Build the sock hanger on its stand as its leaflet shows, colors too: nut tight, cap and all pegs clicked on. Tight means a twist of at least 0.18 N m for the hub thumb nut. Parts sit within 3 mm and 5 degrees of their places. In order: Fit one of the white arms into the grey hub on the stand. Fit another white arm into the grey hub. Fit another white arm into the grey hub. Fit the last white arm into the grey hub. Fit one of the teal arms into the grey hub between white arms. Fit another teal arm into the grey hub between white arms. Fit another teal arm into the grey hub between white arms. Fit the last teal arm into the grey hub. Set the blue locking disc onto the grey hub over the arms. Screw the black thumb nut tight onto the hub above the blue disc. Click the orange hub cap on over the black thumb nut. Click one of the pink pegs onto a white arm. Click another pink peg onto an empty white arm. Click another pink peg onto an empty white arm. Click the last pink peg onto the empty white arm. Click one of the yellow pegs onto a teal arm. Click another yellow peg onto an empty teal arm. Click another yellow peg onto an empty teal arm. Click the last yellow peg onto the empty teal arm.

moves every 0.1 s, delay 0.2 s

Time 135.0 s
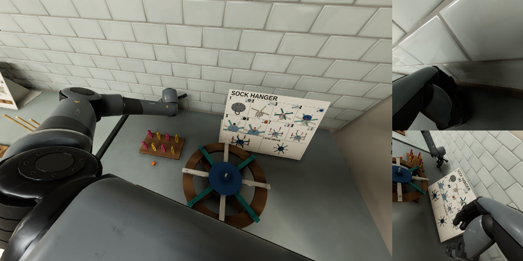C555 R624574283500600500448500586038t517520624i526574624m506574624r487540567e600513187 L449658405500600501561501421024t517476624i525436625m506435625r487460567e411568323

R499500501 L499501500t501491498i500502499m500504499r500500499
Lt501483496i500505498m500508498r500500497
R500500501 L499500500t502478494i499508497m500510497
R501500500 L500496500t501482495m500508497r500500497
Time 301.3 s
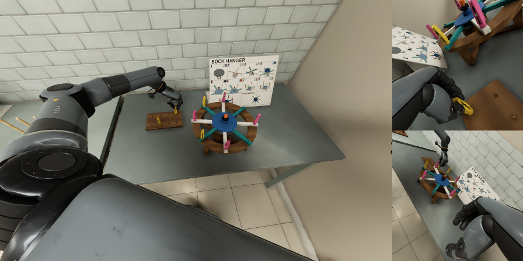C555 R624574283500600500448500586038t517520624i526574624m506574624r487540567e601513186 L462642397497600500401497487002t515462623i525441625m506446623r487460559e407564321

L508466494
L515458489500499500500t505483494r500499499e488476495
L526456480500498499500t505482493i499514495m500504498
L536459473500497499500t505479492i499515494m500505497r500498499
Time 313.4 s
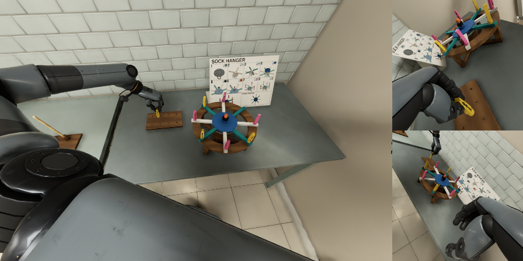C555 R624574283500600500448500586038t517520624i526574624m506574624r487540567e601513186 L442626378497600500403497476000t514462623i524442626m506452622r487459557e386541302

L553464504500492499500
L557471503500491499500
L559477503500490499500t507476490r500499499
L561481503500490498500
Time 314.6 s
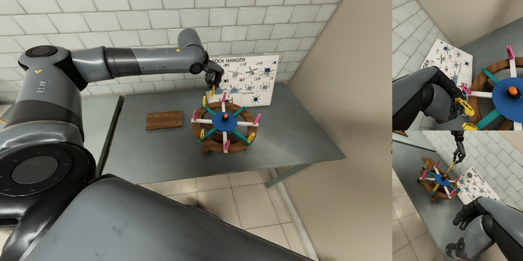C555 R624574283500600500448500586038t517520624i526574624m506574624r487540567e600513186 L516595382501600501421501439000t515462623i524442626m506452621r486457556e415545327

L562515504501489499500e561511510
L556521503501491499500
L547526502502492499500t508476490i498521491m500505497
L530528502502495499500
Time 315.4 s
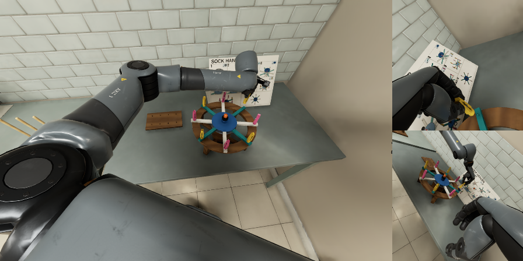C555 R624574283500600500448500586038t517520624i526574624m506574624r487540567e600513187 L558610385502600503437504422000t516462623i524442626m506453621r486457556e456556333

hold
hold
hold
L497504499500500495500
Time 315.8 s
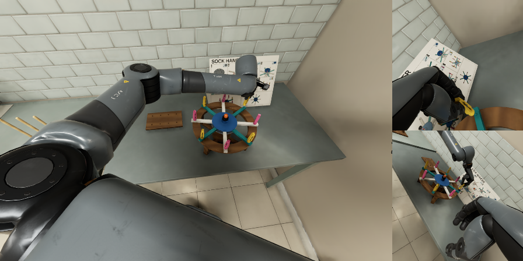C555 R624574283500600500448500586038t517520624i526574624m506574624r487540567e600513187 L559612385502600503438504422000t516462623i524442626m506453621r486457556e457557333

L496507497500500491500
L496508499
L498506502500500498500
L501506502
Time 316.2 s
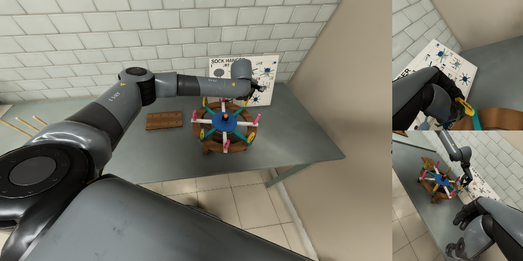C555 R624574283500600500448500586038t517520624i526574624m506574624r487540567e600513187 L558614384510599503438509422000t516462623i524442626m506453621r486457556e453560333

L501506502
L500505501
L499505500
L499507500
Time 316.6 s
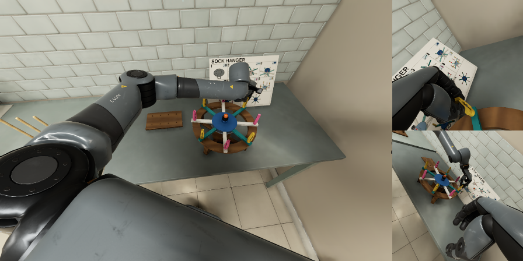C555 R624574283500600500448500586038t517520624i526574624m506574624r487540567e600513187 L558616385511599504438509422000t516462623i524442626m506453621r486457556e452562333

L500510500
L500515499e501503499
L499517498t507477491i498522491
L497516499
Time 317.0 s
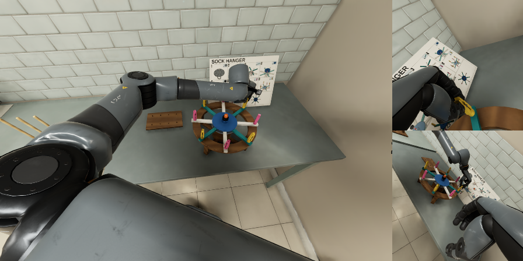C555 R624574283500600500448500586038t517520624i526574624m506574624r487540567e601513187 L559617385512599504438510422000t516462623i524442626m506453621r486457556e453563333

L498512500
L499507501
L499502501
L499498500
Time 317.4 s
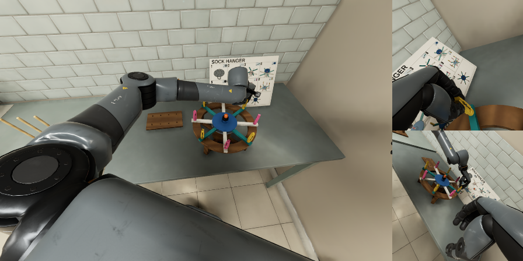C554 R624574283500600500448500586038t517520624i526574624m506574624r487540567e601513187 L558619385512599504438511422000t516462623i524442626m506453621r486457556e453563333

L499496500
L499495500
hold
hold
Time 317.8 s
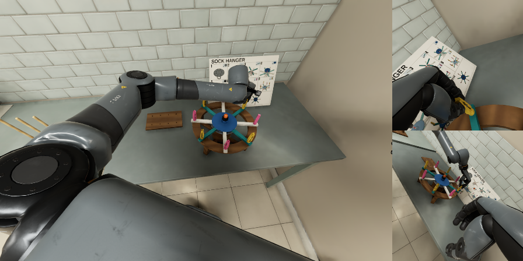C555 R624574283500600500448500586038t517520624i526574624m506574624r487540567e600513186 L558618384511599503438509422000t516462623i524442626m506453621r486457556e452562332

hold
L500499500
L500501501499500501500
L501502501498500501500t506483493i499517493m500503498
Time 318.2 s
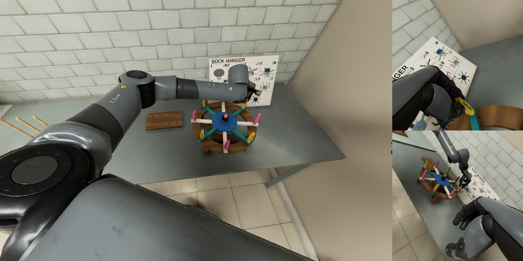C555 R624574283500600500448500586038t517520624i526574624m506574624r487540567e600513186 L558617384511599503438509422000t516462623i524442626m506454621r486457556e452562333

L500501501t502494498i499506498m500501499
Lt500501500i500499500m500499500
Lt500501500i500499500m500498500
L500500500t500501500i500498500m500498500
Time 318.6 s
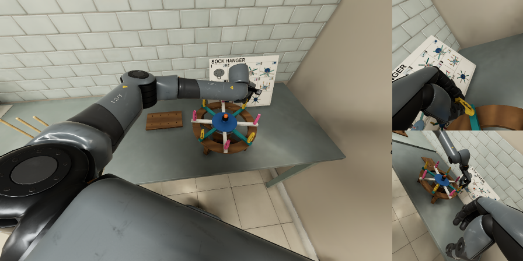C555 R624574283500600500448500586038t517520624i526574624m506574624r487540567e600513186 L558618385510599502438508422000t516463623i524442626m506453621r486457556e453562333

Lt500502500i500498500m500497501
Lt501505500i501494499m500492501r500501502
Lt501510500i501491499m500486503r500501505
Lt501507500i501495499m500487503r500501505
Lt500503500m500491502r500501505
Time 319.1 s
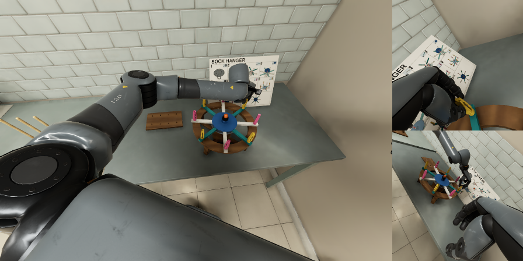C555 R624574283500600500448500586038t517520624i526574624m506574624r487540567e600513187 L558618385510599502438508422010t516468624i525436626m506446622r487458557e453562333

Li500501499r500501505
Lm500498500r500501505
L500498500i500501500
L500489500
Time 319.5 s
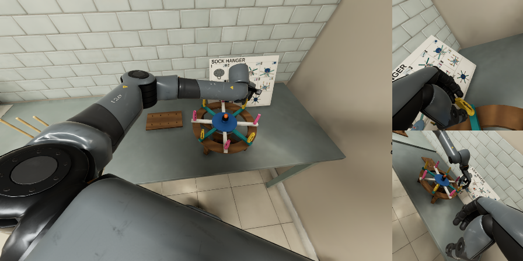C555 R624574283500600500448500586038t517520624i526574624m506574624r487540567e601513187 L558618385510599502438508422022t516473624i525433625m506435624r487459564e453562333

L497479499
L484472496500502501500
L468470493500504501500e465481504
L453474490500506501500e449480500
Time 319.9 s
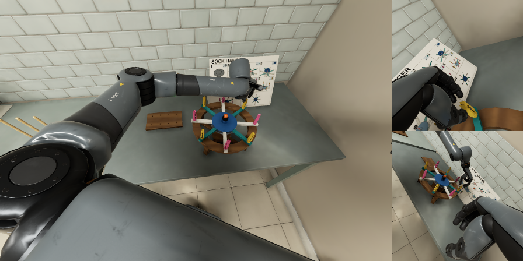C555 R624574283500600500448500586038t517520624i526574624m506574624r487540567e600513186 L557612385510600502438507422022t516473624i525434625m506434624r487460567e452560333

L442481488499508501500e440482494
L437486487499509502500
L437488486499509502500
L438490486499508502500
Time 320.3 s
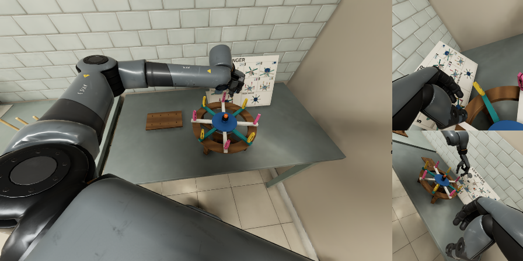C555 R624574283500600500448500586038t517520624i526574624m506574624r487540567e601513186 L536602380509600501431507428022t516473624i525434625m506434624r487460567e432552333

L437491486499508502500
L437491486499509502500
R500500499 L437491486499509502500
L437491486499509502500
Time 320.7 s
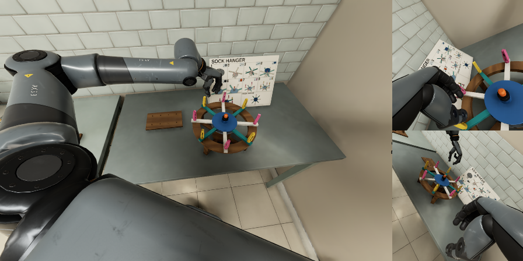C555 R624574283499600500448500586038t517520624i526574624m506574624r487540567e600513187 L508597374507600501422506437022t516473624i525434625m506434624r487460567e407545323

R500500500 L436491486499508502500
L437490486500508502500
L438490486500509502500
L437489486499509502500
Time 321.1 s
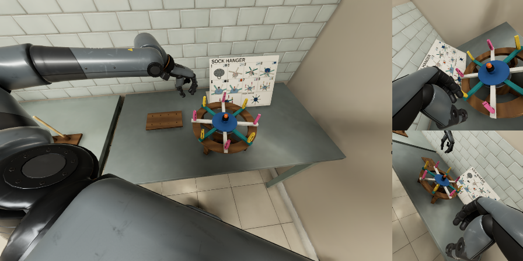C555 R624574283500600500448500586038t517520624i526574624m506574624r487540567e601513186 L481593368505600500415504448022t516473624i525434625m506434624r487460567e389534305

L438488487499508502500
L438485487499508502500
L439482487499508501500e494489464
L444478488500508501500
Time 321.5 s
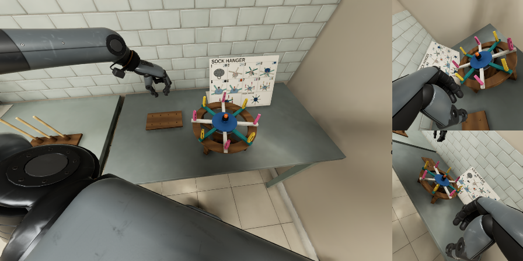C555 R624574283500600500448500586038t517520624i526574624m506574624r487540567e601513187 L454588362502600500409502459022t516473624i525434625m506434624r487460567e382523285

L452476490500507501500
L466476493499504501500
L481477497499502501500
L492486499
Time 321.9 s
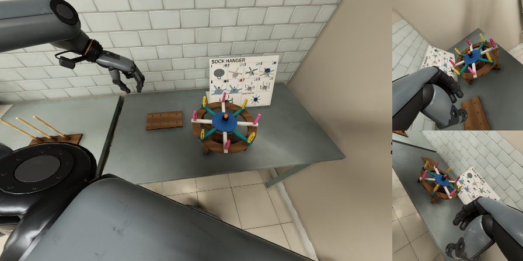C555 R624574283500600500448500586038t517520624i526574624m506574624r487540567e601513187 L431578358501600501405501468022t516473624i525434625m506434624r487460567e380519271

hold
hold
hold
L499500500
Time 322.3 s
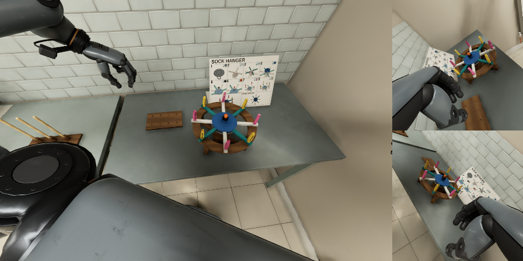C555 R624574283500600500448500586038t517520624i526574624m506574624r487540567e600513187 L428573357500600500405500469022t516473624i525434625m506434624r487460567e379519268

hold
hold
hold
hold
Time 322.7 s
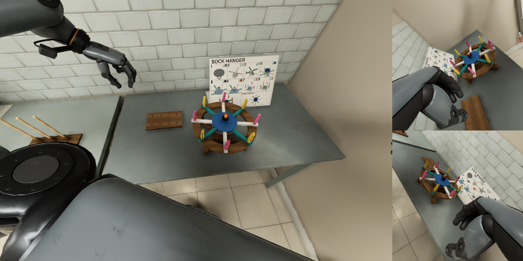C555 R624574283500600500448500586038t517520624i526574624m506574624r487540567e601513187 L428573357500600500405500469022t516473624i525434625m506434624r487460567e379519268

hold
hold
hold
hold
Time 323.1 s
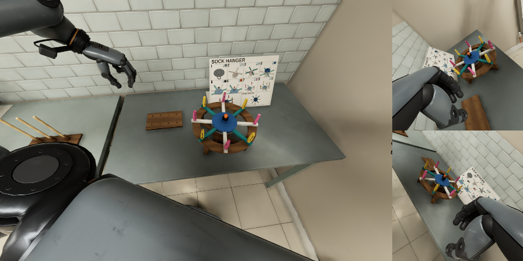C555 R624574283500600500448500586038t517520624i526574624m506574624r487540567e601513187 L428573357500600500405500469022t516473624i525434625m506434624r487460567e379519268

hold
hold
hold
hold
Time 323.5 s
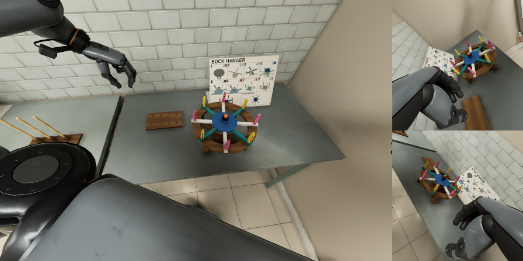C555 R624574283500600500448500586038t517520624i526574624m506574624r487540567e601513187 L428573357500600500405500469022t516473624i525434625m506434624r487460567e379519268

done
